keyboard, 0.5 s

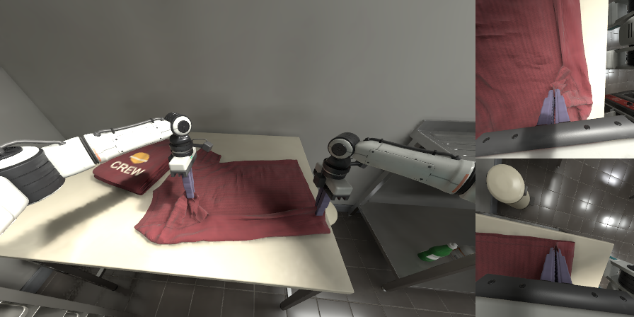R 287 514 294, 1 98 -18, 0 -18 -98, 3. L -172 484 345, 0 97 -23, -1 -23 -97, 4. Base. Head 0 42. Camera 560, 0 67 74, 100 0 0

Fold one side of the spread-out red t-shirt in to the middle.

R> f6 w7 k1 x3 L> f15 w15 k1 x4
